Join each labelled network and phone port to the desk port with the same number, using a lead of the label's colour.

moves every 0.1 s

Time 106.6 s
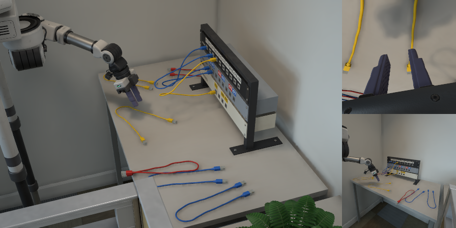C536 R459755634541590483537501593028e353683676

R536513482493512484500e548441513
R541510485494510487500e556458507
R542507489495507490500e557470502
R539504492496505493500e552478498
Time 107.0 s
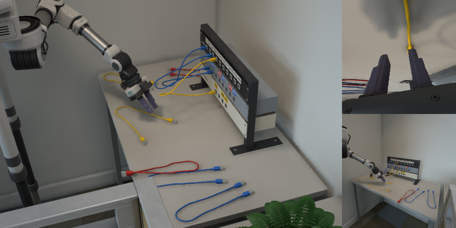C536 R476759628552580470549500587028e375665679

R535503495497504495500e547481495
R524502497e533488495
R512500499e516493497
Re504498499
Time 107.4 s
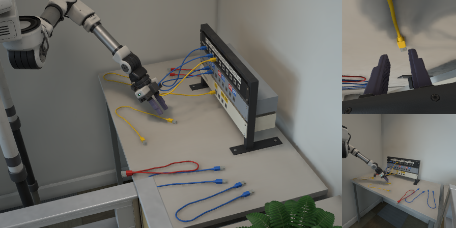C536 R485759627554577467552500586028e389659678

hold
hold
hold
hold
R506508498500501500500
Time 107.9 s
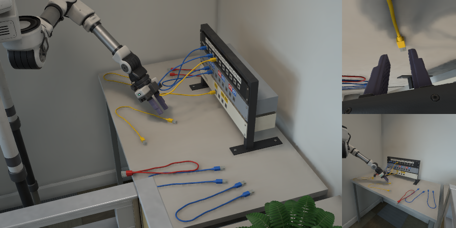C536 R485759627554577467552500586028e389659678

R512515496e519509497
R513519495500502500500e525507495
R510518496e522505495
R506516498e517503496
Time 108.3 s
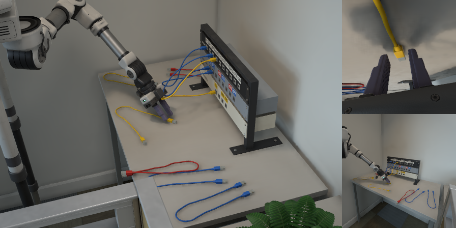C536 R489767625554577466553500585028e397662676

R503515499e512506497
R501509500e505503499
R500500500
hold
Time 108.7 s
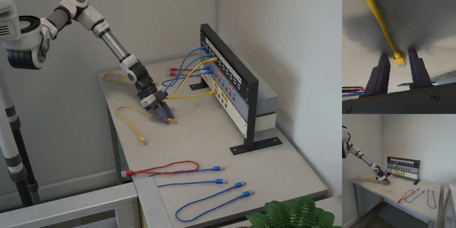C536 R490769625554577466553500585028e399663676

hold
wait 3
R501501498498499497500
R503501498497497494500
R502501499497497495500
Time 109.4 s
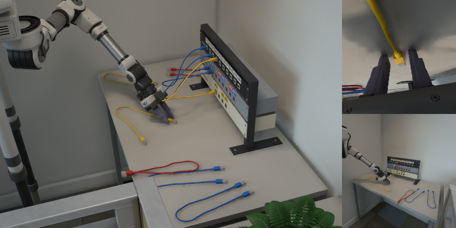C536 R490769625557574466552500586028e394669677

hold
hold
R501502499500501500472
hold
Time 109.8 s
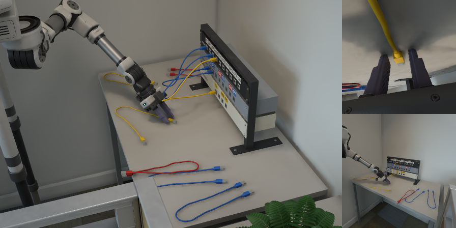C536 R490769625559573465551500586028e392672678

hold
hold
hold
hold
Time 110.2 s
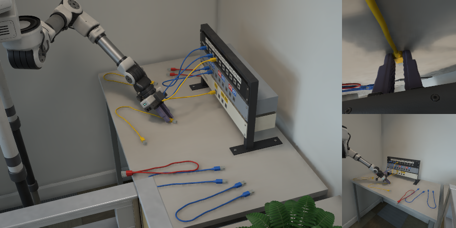C536 R490769625559573465551499586013e392671678

hold
hold
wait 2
R496492491500498501500e491502502
R490484482500496501500e480512503
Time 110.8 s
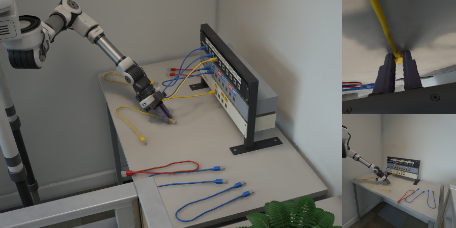C536 R489767623559573466550500587012e391672678

R484485469500492500500e466538502
R482490459500487500500e463566495
R498485456500481499500e480578485
R518477461500476499500e511573477
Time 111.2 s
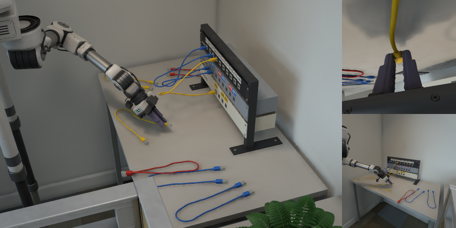C536 R486761606565573479531500595012e379694676

R534473471500474500500e540555474
R542472483501474501500e556537473
R547474500501478501500e555516478
R549478514501482502500e548500484
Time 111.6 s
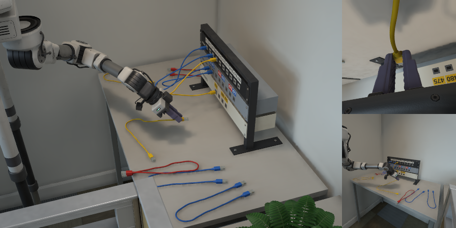C536 R504750602567574502497500600012e399710666

R548481525500485502500e539491489
R546484529500487502500e532488492
R542491527500490502500e527490492
R537498521500492501500
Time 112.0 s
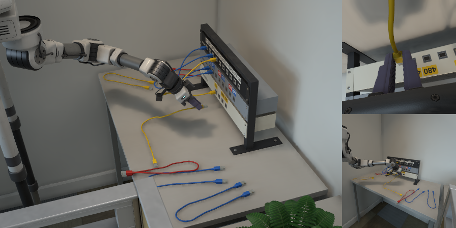C536 R522744612563576513480500598012e413706661

R532505516500494500500
R528509513500495500500
R525511510500496500500
R521512507500496500500
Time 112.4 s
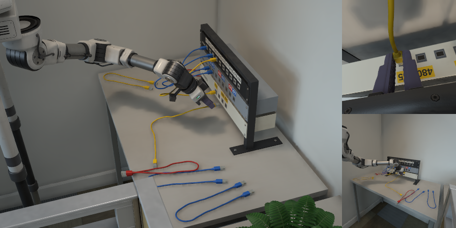C536 R534748617562576517473500596012e421705657

R513508504
hold
hold
hold
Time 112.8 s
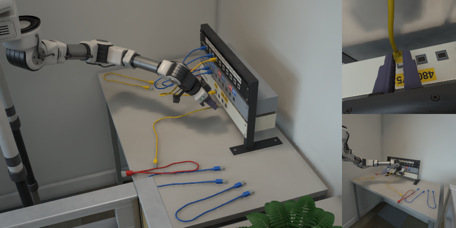C536 R536749618562576518472501596012e423705656

R504502501
R508503502
R509502502
R508502501
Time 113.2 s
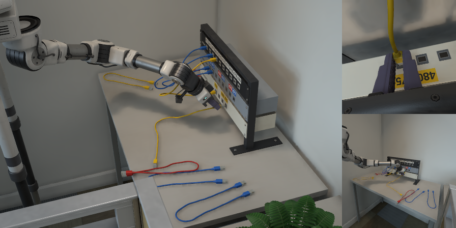C536 R539750619562576518472501596012e424705655

R507501501
R507500502500500499500
Re502503497
hold
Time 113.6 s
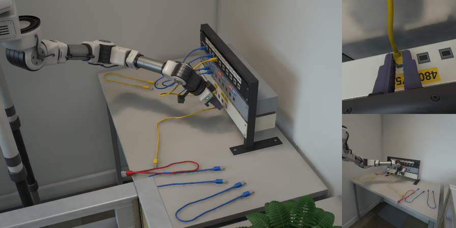C536 R541750619562576518472501596012e426705654

R502500501
hold
R502500501
R505500502501500499500
R508500503
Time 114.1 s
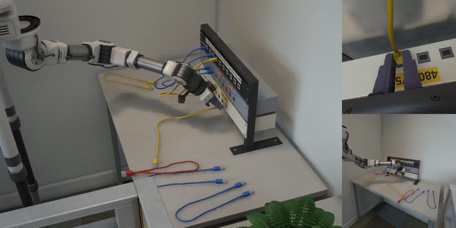C536 R541750619562576518472500596012e426705653

R510500504
R511500504500500498500
R511500504
R510500504
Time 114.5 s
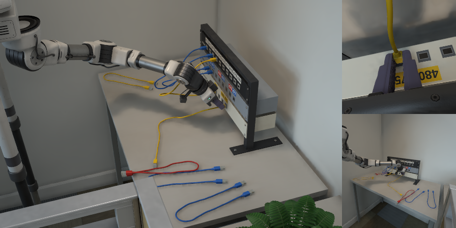C536 R543750619562576518472501596012e427705653

hold
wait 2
R503500502501500499500
R500500501500500500500
R499500500
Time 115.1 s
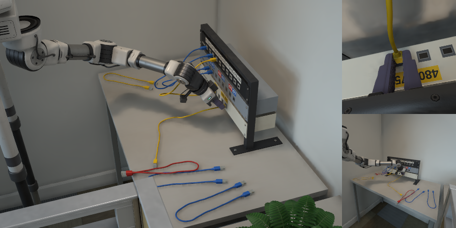C536 R543750619562576518472500596012e427704653

hold
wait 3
R499500500500500500510
R499500500500500500506
hold
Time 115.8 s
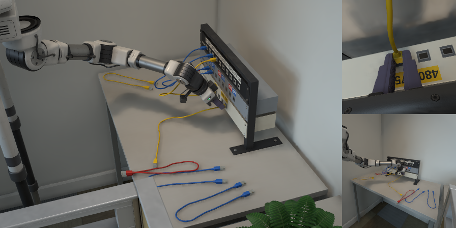C536 R543750619562576518472501596013e427704653

hold
hold
hold
R495494499
R487483497
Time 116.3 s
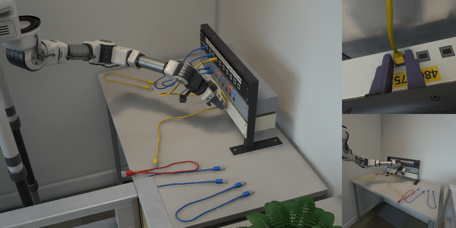C536 R542749619562576518472501596018e426704653

R481475495
R478472494e491494510
R479472493e492494509
R480472494e493492509
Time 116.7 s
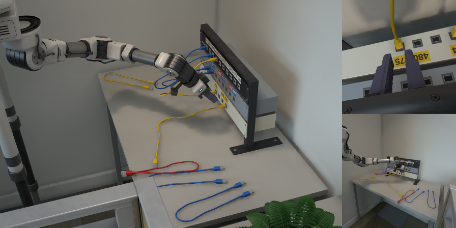C536 R533738617562576518472501596018e423702658

R484466495e497487508
R487458497e500482507
R490449497e504475506
R492441498e507470505
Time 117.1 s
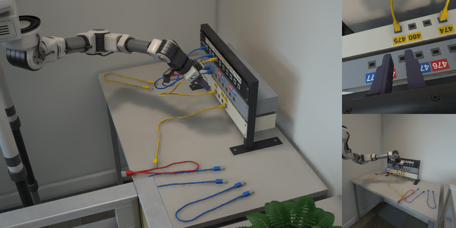C536 R527721615562576518472501596018e422694661

R488440497500500500510e506469505
R481445494e503472505
R475458493e499479505
R472475492501500501500e496488505
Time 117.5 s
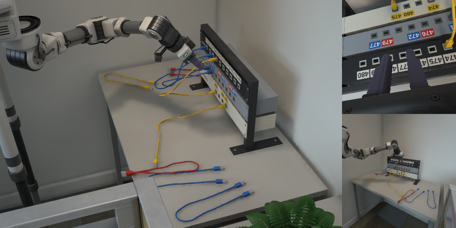C536 R520699613562576518472501596028e423683664

R478489493e495496504
R489496496
hold
hold
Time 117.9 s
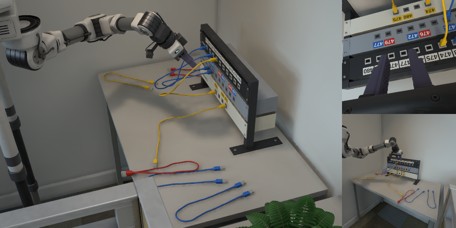C536 R514696611562576519472499596028e422682665

hold
hold
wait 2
R500501498499501500500
R500503493497502500500
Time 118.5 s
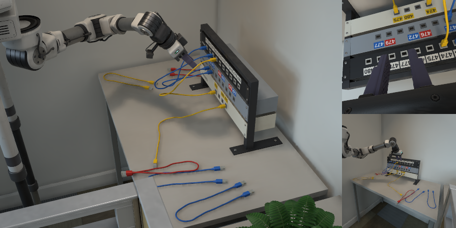C536 R514696610562577517473500596028e422682664

R500505488495503501500e499500501
R499506482493505502500e499497502
R498507477491507502500e499498501
R496508471488508503500e499502500
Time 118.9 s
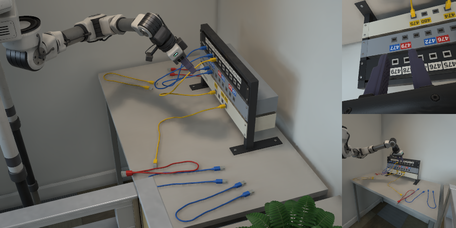C536 R513699602561579504480510597028e422682665

R494508466485508503500e498500501
R492508461483509504500e498499502
R490505457481510504500e498501501
R488501453478510505500e499502500
